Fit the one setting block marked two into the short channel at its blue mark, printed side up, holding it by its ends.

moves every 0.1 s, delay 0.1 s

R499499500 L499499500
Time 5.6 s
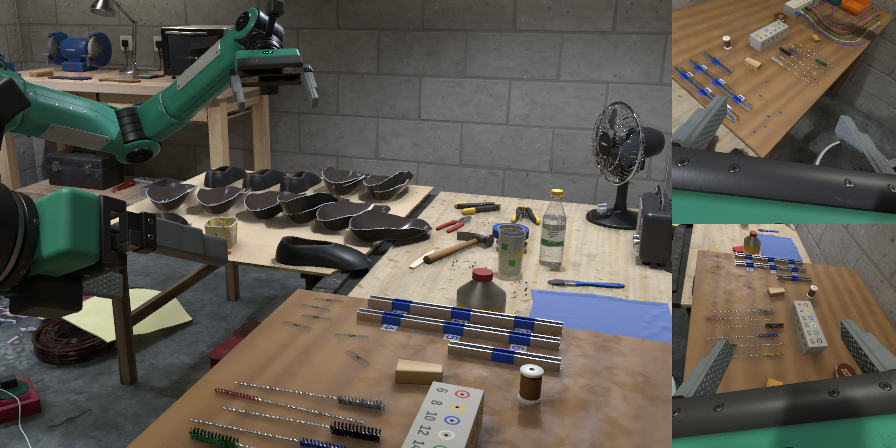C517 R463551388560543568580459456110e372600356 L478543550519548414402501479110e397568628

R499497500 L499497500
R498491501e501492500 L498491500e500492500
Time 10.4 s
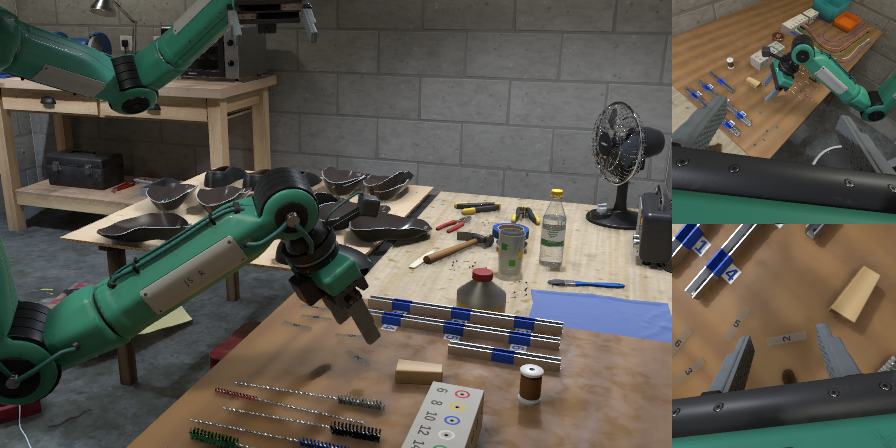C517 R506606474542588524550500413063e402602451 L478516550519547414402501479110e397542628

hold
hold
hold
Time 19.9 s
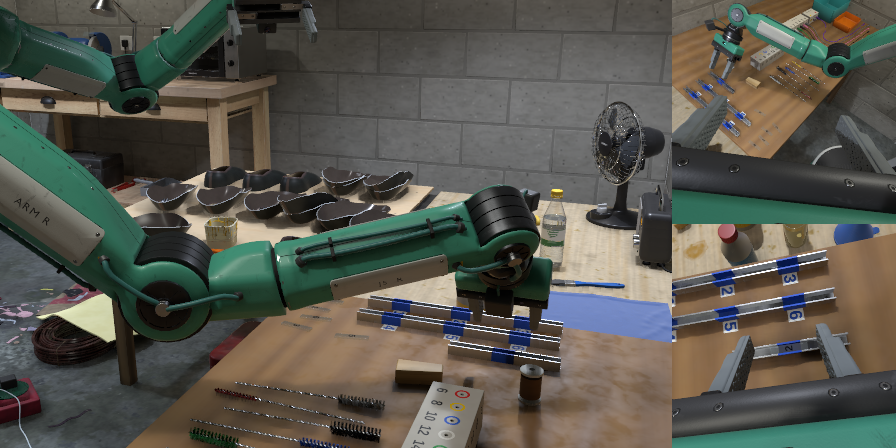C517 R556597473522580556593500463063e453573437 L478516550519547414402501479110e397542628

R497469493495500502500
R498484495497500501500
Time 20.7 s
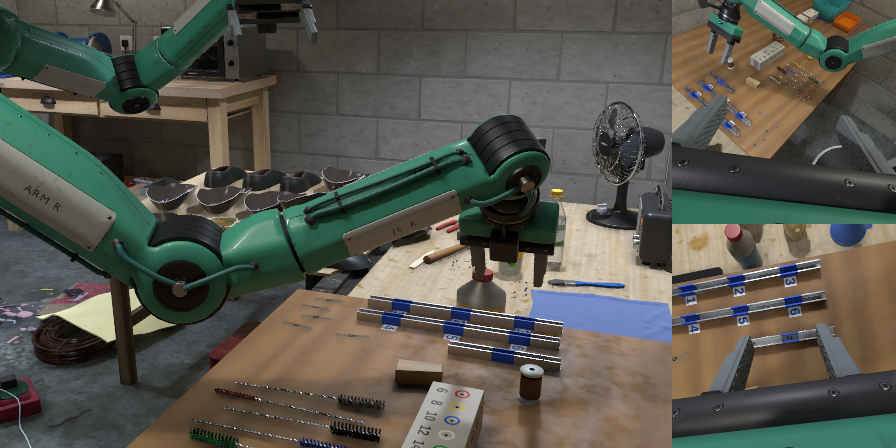C517 R555586471520584551593500463063e456569437 L478516550519547414402501479110e397542628

hold
hold
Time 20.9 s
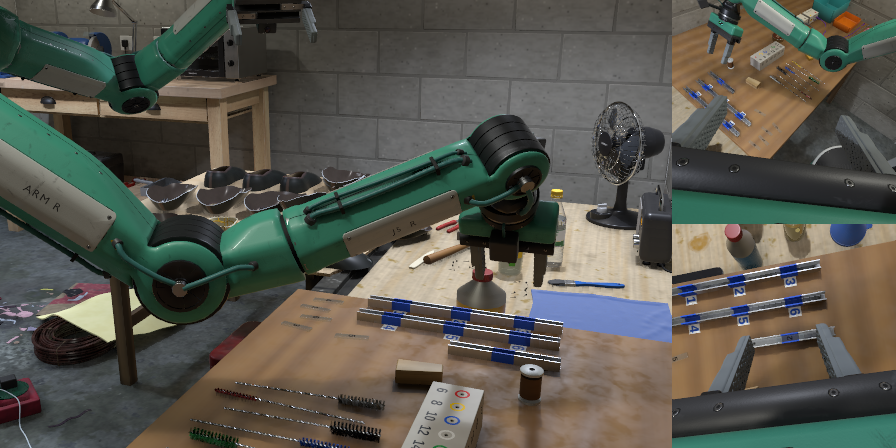C517 R555586471520584551593500463063e456569437 L478516550519547414402501479110e397542628

hold
hold
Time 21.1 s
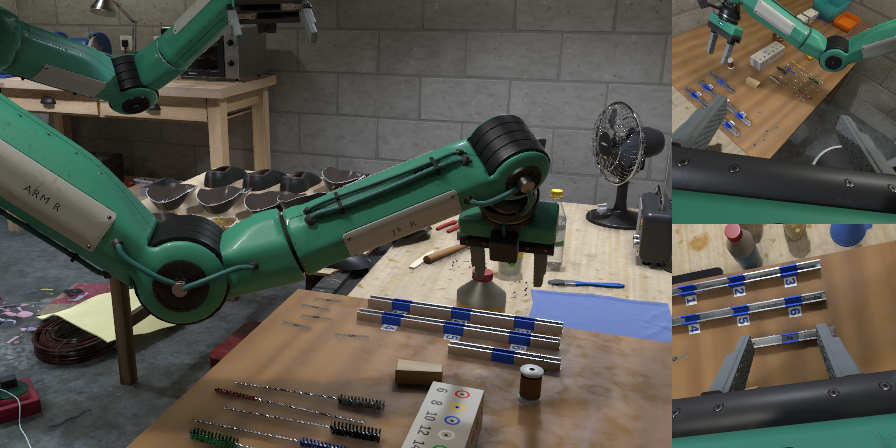C517 R555586471520584551593500463063e456570437 L478516550519547414402501479110e397542628

done
